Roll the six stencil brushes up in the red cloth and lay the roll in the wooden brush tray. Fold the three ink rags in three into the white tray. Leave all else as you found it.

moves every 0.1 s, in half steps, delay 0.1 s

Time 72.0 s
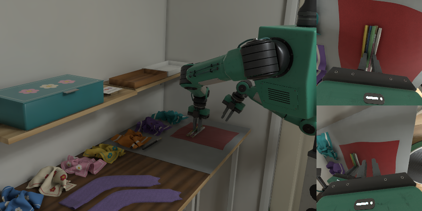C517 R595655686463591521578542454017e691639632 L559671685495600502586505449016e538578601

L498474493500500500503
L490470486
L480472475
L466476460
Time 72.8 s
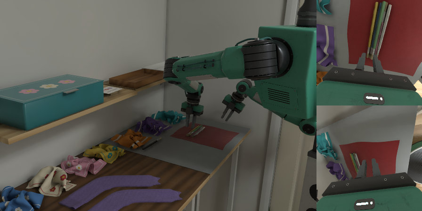C517 R595655686463591521578542454017e691639632 L546663672494600503586506449023e520570592

L432504442
L431506444501502502500
L429508445503502503500e455494449
L431508446503502505500e460490452
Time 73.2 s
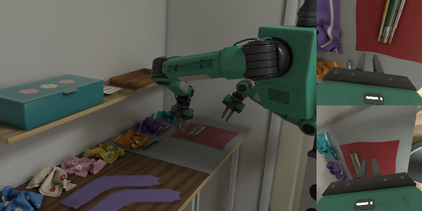C517 R595655686463591521578542454017e691639632 L529665659492600505585509448023e505568577

L431506446503502505500e463492451
L435506447501502502500e466496452
L437508452501502502500e472496456
L443508460
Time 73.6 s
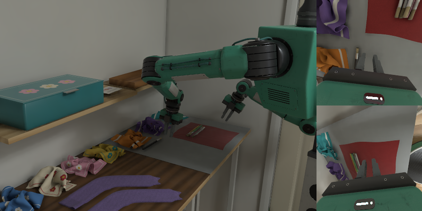C517 R595655686463591521578542454017e691639632 L516667649490599506584512447023e499566569

L451506468501500502500
L461506476
L468506482
L469506486
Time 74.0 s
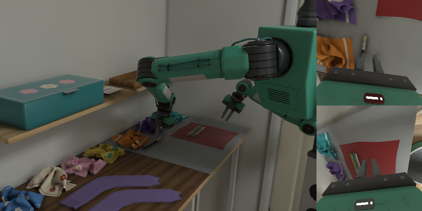C517 R595655686463591521578542454017e691639632 L505669643488599507584514447023e494566560

L471508487
L476508489
L482510490
L489512495
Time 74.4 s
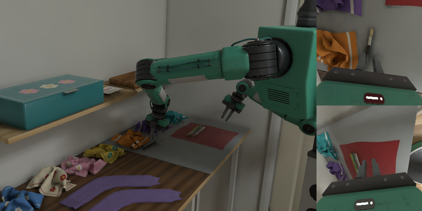C517 R595655686464591521578542454017e691639632 L499671641488599507584514447023e493567558

L495512496500500500496
L498510499
L498508499500500500493
L500504500
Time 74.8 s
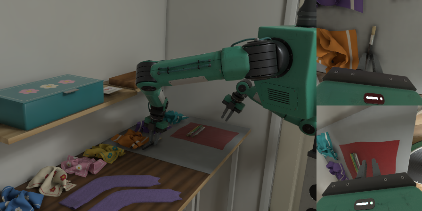C517 R595655686463591521578542454017e691639632 L498674640489599507584513447014e494569558

L502502499
hold
hold
hold
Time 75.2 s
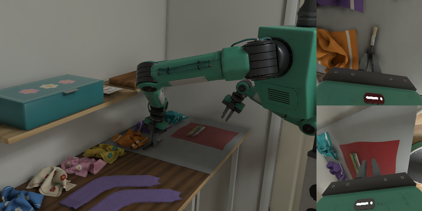C517 R595655686463591521578542454017e691639632 L498674641489599507584513447013e494570558

hold
L501500498500500500487
hold
hold
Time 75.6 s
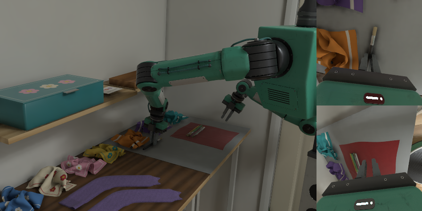C517 R595655686463591521578542454017e691639632 L498674641489599507584513447010e494570558

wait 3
L503496497
L507492496
L512486493e498488501
R503498497 L517480493501500502500
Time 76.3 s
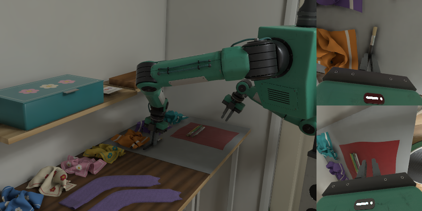C517 R595655686464591521578542454017e691639632 L499674640489599507584513447010e494569557

R509502497 L527476500505500506500
R518506497 L538474505506498508500
R526510495 L550474515508498515500
R533512493 L559474526511498520500
